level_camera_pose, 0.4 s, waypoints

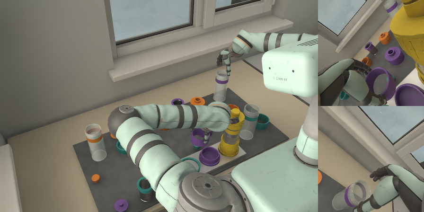R 268 702 1070, 0 100 0, -31 0 95, 73, tips 13 -4 105, 18 82 105, 3 82 105. L 128 765 730, 0 100 0, 46 0 -89, 60, tips 13 -4 104, 18 -78 105, 3 -76 105. Base. Camera 886, -2 65 76, 100 3 0
R567675518500600500469500595073t500500500i500500500m500500500 L532691432500600500546500411060t500500500i500500500m500500500 B500500500

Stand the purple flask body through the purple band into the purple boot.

R567676518500600500469500595073m500500499 L542698426500600500545500411046t501489500i499509501m500501500
